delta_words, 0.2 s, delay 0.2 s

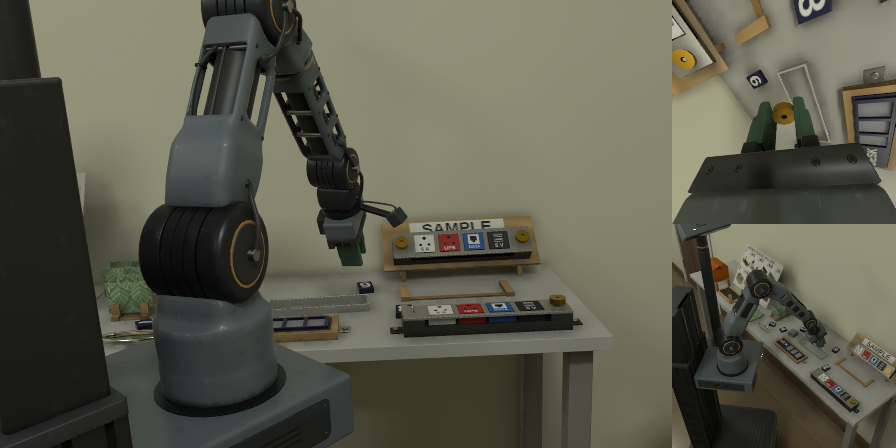R 10 345 1173, 14 92 38, -23 40 -89, 24. Base. Camera 458, -2 24 97, 100 6 0

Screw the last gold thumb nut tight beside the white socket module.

R right 62 down 18 near 67 tipnear 16 ccw 34 tipright 6 close 24 B500500500
